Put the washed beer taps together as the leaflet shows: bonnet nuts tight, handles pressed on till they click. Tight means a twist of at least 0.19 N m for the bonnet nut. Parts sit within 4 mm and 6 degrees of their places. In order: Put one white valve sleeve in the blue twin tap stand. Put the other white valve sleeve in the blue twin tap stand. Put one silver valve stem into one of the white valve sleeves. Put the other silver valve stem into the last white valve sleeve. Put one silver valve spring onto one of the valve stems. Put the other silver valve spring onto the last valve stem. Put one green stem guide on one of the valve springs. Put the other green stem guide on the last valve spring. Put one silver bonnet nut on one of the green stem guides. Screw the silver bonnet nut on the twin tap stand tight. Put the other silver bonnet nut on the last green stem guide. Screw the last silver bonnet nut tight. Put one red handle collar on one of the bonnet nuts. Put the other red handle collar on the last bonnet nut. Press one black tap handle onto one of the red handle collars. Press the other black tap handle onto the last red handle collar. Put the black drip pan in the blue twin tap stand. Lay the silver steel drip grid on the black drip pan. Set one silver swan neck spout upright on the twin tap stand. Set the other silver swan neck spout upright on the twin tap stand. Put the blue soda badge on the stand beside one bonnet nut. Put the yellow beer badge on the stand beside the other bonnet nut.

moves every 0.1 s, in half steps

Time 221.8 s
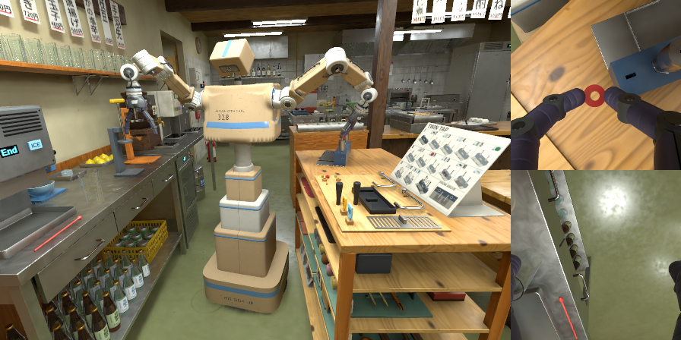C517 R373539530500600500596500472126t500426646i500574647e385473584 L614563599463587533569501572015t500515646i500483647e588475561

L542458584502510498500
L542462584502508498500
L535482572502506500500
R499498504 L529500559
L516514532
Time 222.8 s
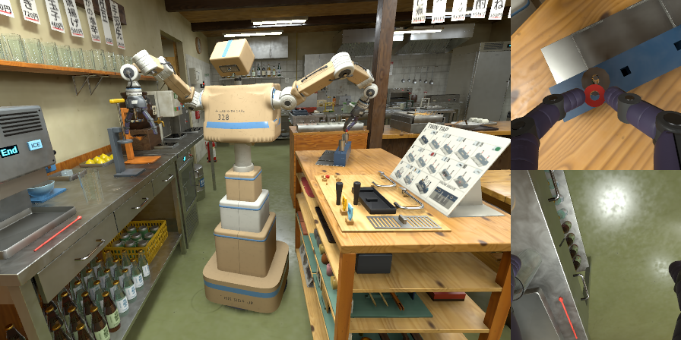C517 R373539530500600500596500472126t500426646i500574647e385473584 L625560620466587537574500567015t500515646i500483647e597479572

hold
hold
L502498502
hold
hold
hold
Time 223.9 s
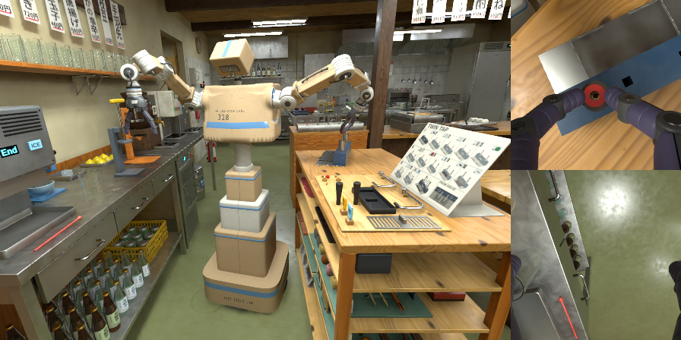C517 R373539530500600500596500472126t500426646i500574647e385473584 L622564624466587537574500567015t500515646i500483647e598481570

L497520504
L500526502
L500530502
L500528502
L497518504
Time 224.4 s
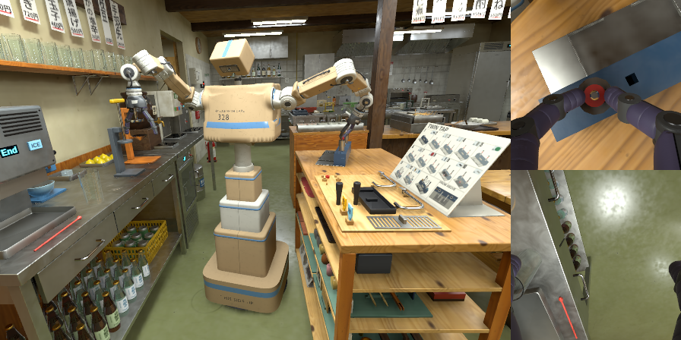C517 R373539530500600500596500472126t500426646i500574647e385473584 L622571624466587537574501567015t500515646i500483647e600485570

L497508504
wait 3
Lt500498499i500503499
Lt500499500i500501500
Lt500502500i500498500
Lt500504500i500496500
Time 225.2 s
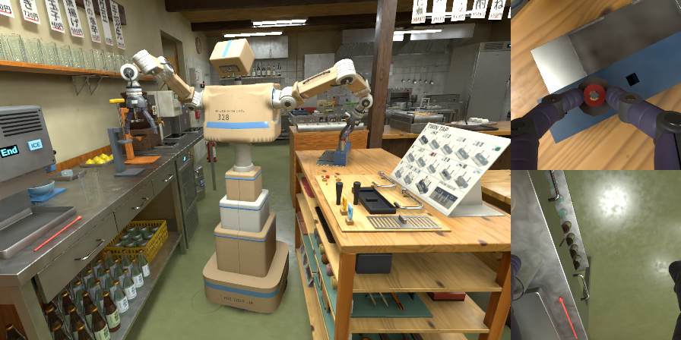C517 R373539530500600500596500472126t500426646i500574647e385473584 L622572624466587537574500567019t500517647i500482647e600486570

Lt500510500i500492500
Lt500508500i500494500
Lt500504500i500497500
hold
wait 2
L500472502
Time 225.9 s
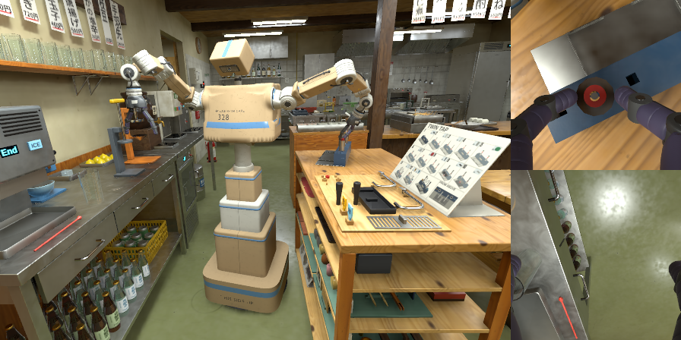C517 R373539530500600500596500472126t500426646i500574647e385473584 L622572624466587537574500567032t500525647i500476647e600486570

L498446500
L489430485500498500500
L478428467500494500500
L464462444500486500500
L454502426500480502500
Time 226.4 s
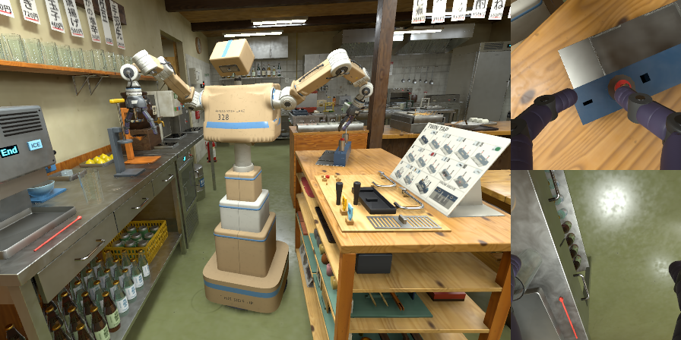C517 R373539530500600500596500472126t500426646i500574647e385473584 L616558614464587534569500572032t500525647i500476647e592476566

L453526417500474502500
L455536420500468502500
L456538426498466502500
L455540428498464500500
L457538430498464500500
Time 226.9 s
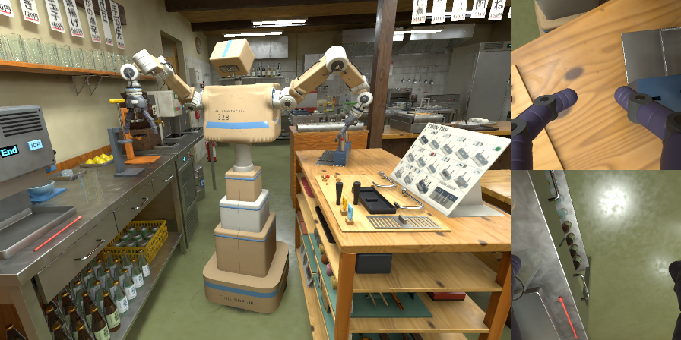C517 R373539530500600500596500472126t500426646i500574647e385473584 L604569591455587522544500590032t500525647i500476647e588472564

L458538433498464500500
L458538433498464500500
L458538433498466500500
L457542428498466500500
L456544426500466500500e507520487
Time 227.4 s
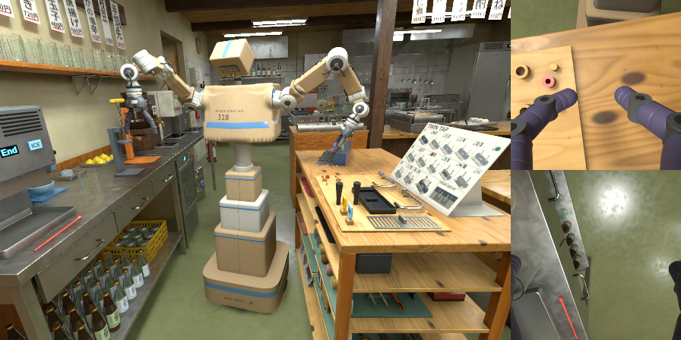C517 R373539530500600500596500472126t500426646i500574647e385473584 L592581571450586506512500599032t500525647i500476647e590473566

L458550426498470500500e505530475
L458554433498476500500
L468554447498484500500
L480548465498492498500
L489538484498496498500
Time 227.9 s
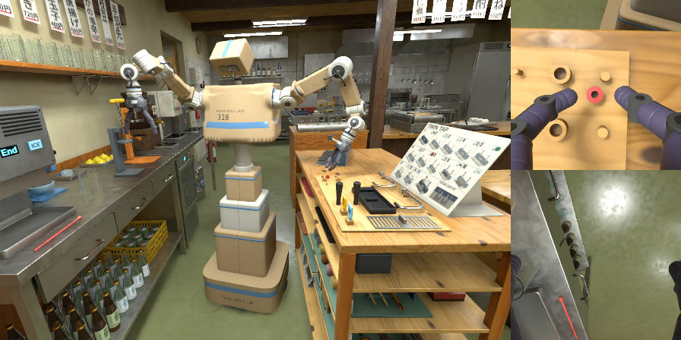C517 R373539530500600500596500472126t500426646i500574647e385473584 L584596555450586499496499600032t500525647i500476647e593482561

L495526497
L497512504
L499502504
hold
L500496502
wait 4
L497496504
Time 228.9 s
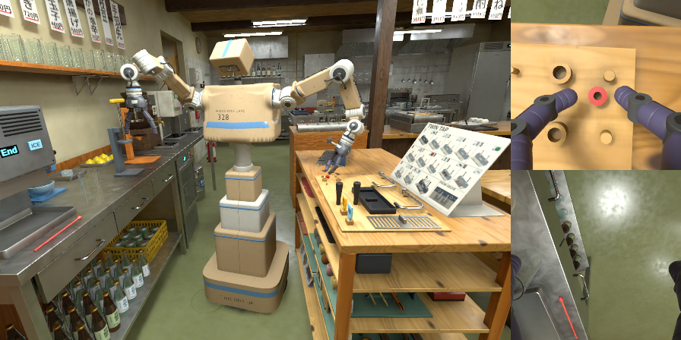C517 R373539530500600500596500472126t500426646i500574647e385473584 L584599555450587498496500600032t500525647i500476647e594485561

hold
hold
hold
L500514502
L500530502
L499528504
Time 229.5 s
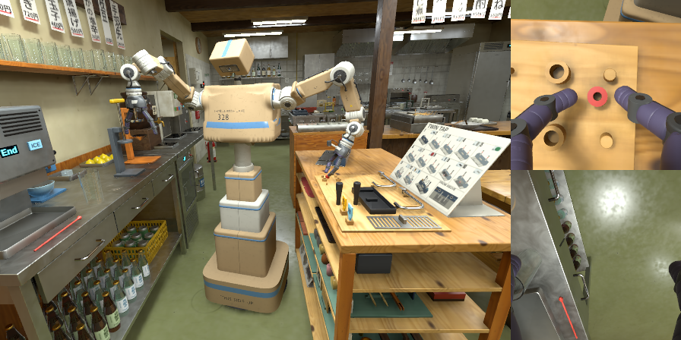C517 R373539530500600500596500472126t500426646i500574647e385473584 L584602555450587498496500600032t500525647i500476647e596488561

L499518504
L500508502
hold
hold
Lt500494500i500506500
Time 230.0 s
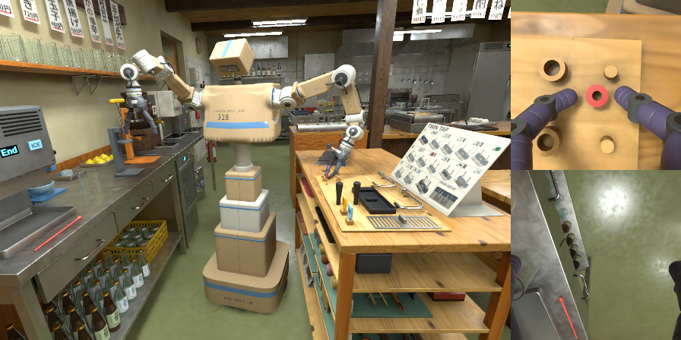C517 R373539530500600500596500472126t500426646i500574647e385473584 L584605555450587498496500600032t500525647i500476647e597491561

hold
Lt500493500i500506500
L498498502t500493499i500506499
Lt500493499i500506500
Lt500493499i500505500
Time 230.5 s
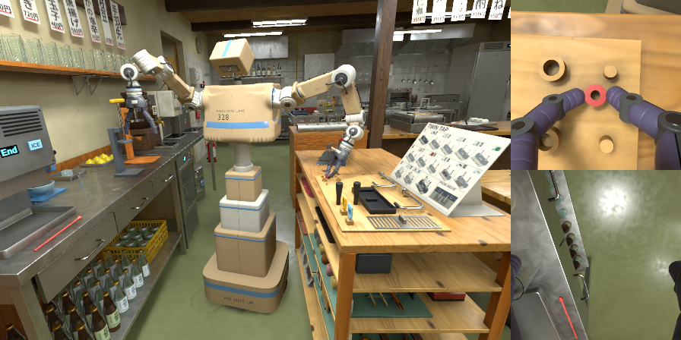C517 R373539530500600500596500472126t500426646i500574647e385473584 L584605555450587498496500600017t500517647i500483647e597490561

Lt500497498i500505498
Lt500494497i500508496
Li500509496
Lt500495499i500507498
Lt500496499i500506498
hold
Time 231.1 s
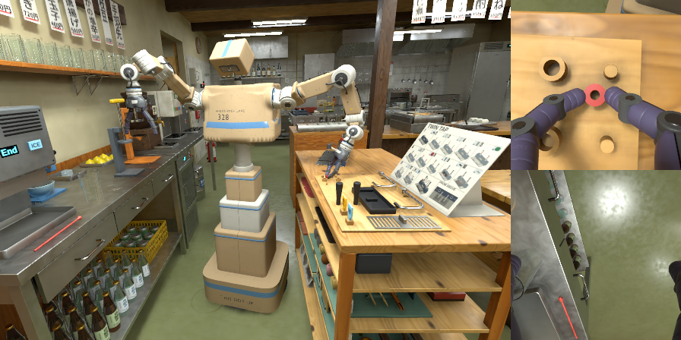C517 R373539530500600500596500472126t500426646i500574647e385473584 L584605555450587498496500600016t500516646i500484647e597490561

hold
L499474504
L504450509
L517432526500506502500
L529428547500514502500
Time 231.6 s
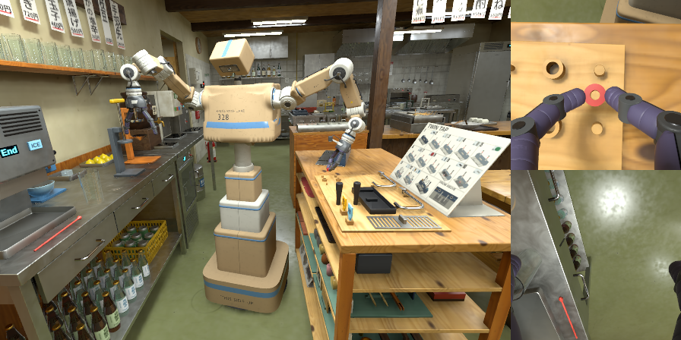C517 R373539530500600500596500472126t500426646i500574647e385473584 L587594559450587500499500600016t500516646i500484647e594484561

L541428559500524500500
L546436564500530500500t500495499i500508498
L548444565500534502500t500494498i500508497
L547452562502534502500i500509497
L545452562502536500500
